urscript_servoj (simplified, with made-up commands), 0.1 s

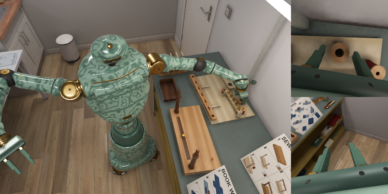R joints 64 126 -58 115 -43 49 -64, 363 -495 393, 77 36 -53, 42 -91 0, 46. L joints 7 71 0 46 -134 71 9, 303 812 47, 14 31 -94, 92 -38 1, 66. Torso joints 377. Base. Camera 821 -115 1173, -58 21 -79, 40 92 -4
right: servoj([1.1134, 2.2017, -1.0110, 2.0024, -0.7441, 0.8560, -1.1197])
right: rq_move(147)
left: servoj([0.1261, 1.2432, -0.0024, 0.7998, -2.3357, 1.2400, 0.1552])
left: rq_move(102)
set_torso([0.377])
set_base([0.000, 0.000, 0.0000])

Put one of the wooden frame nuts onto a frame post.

left: servoj([0.2185, 1.2075, -0.0507, 0.7262, -2.3603, 1.2178, 0.1187])
